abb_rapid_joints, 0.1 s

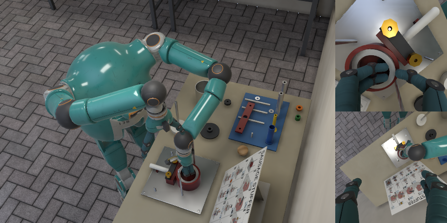R joints 134 40 -83 58 119 -109 -39, 501 -66 450, 0 0 -100, 0 100 0, 126, tips 0 -75 146, 12 74 147, -12 74 147. L joints 100 40 -92 96 -83 74 -120, 429 54 65, -10 3 -99, -96 25 10, 12, tips 0 16 129, 12 -13 131, -12 -13 131. Torso joints 467. Base. Camera 1136 -407 1463, -55 33 -77, 60 79 -10
T_ROB_R: MoveAbsJ [133.8,40.3,-82.6,58.3,119.1,-109.0,-39.1], vmax, fine, tool0;
T_ROB_R: g_MoveTo 126.1;
T_ROB_R: Set_thumb [0.0,-74.9,145.6];
T_ROB_R: Set_index [11.5,73.6,146.7];
T_ROB_R: Set_middle [-11.5,73.6,146.7];
T_ROB_L: MoveAbsJ [100.1,40.2,-92.0,96.4,-82.6,74.1,-120.0], vmax, fine, tool0;
T_ROB_L: g_MoveTo 12.2;
T_ROB_L: Set_thumb [0.0,16.3,129.3];
T_ROB_L: Set_index [11.5,-12.9,131.2];
T_ROB_L: Set_middle [-11.5,-13.0,131.1];
Set_torso [466.5];
Set_base [0.0,0.0,0.0];

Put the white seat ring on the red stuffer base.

T_ROB_R: MoveAbsJ [133.8,40.3,-82.6,58.3,119.2,-109.0,-39.1], vmax, fine, tool0;
T_ROB_L: MoveAbsJ [102.0,41.4,-90.6,97.5,-80.7,76.1,-119.9], vmax, fine, tool0;
T_ROB_L: g_MoveTo 22.4;
T_ROB_L: Set_thumb [0.0,22.3,129.3];
T_ROB_L: Set_index [11.5,-18.9,130.2];
T_ROB_L: Set_middle [-11.5,-19.0,130.1];
Set_base [0.0,0.1,0.0];
